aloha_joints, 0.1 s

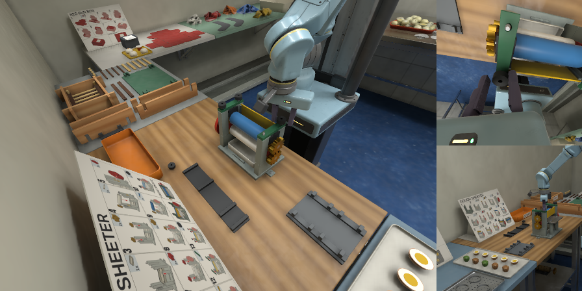R joints -68 27 -54 119 15 57 139, 425 186 197, -1 1 -100, 38 -92 -2, 34. Torso joints 539. Base. Camera 815 449 539, -41 -58 -70, -78 62 -6
[-1.194, 0.472, -0.941, 2.083, 0.270, 0.990, 2.420, 0.47, 0.539, 0.000, 0.000, 0.000]

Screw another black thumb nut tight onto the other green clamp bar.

[-1.083, 0.433, -0.788, 2.063, 0.193, 0.953, 2.053, 0.47, 0.539, 0.000, 0.000, 0.000]
